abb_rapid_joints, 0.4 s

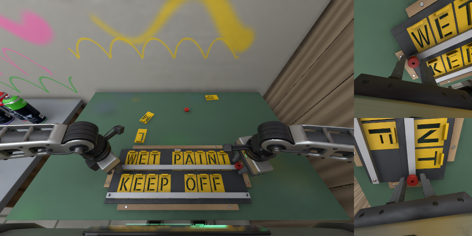R joints 67 69 -99 136 -119 75 -29, 270 -236 34, 0 0 -100, 98 17 0, 34. L joints 73 67 -106 136 -118 74 33, 269 231 34, 0 0 -100, -65 -76 0, 34. Torso joints 484. Base. Head 0 50. Camera 117 0 493, 65 0 -76, 0 -100 0
T_ROB_R: MoveAbsJ [67.1,68.9,-99.4,135.9,-118.8,75.2,-28.5], vmax, fine, tool0;
T_ROB_R: g_MoveTo 34.4;
T_ROB_L: MoveAbsJ [72.9,67.2,-105.8,135.9,-118.3,73.6,33.4], vmax, fine, tool0;
T_ROB_L: g_MoveTo 34.0;
Set_torso [483.5];
Set_base [0.0,0.0,0.0];
Set_head [-0.1,49.7];

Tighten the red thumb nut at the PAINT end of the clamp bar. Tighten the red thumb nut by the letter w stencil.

T_ROB_R: MoveAbsJ [69.7,68.7,-102.3,135.8,-118.4,74.2,-81.3], vmax, fine, tool0;
T_ROB_L: MoveAbsJ [66.0,67.5,-98.3,135.9,-119.0,76.1,87.1], vmax, fine, tool0;
Set_base [0.2,0.0,0.0];
